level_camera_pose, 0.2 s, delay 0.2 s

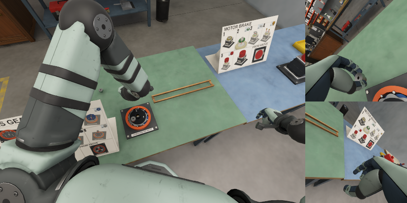R 448 545 213, 0 100 1, 38 -1 93, 20, tips 12 16 104, 13 62 105, 5 36 62, -8 34 55. L -124 597 367, 0 100 0, 60 0 -80, 17, tips 13 -25 105, 19 -53 105, 5 -55 105, -8 -36 47. Base. Head 12 60. Camera 717, 0 87 50, 100 0 0
R612636303500600501538499593020t500500500i500500500m500500500r500500500 L469649342500600500560500420017t500500500i500500500m500500500r500500500 B500500500 E500500

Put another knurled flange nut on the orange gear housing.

R612636303500600501538499593021i500499500 L486651323500600500561500421002t499491498i500502499m501506497
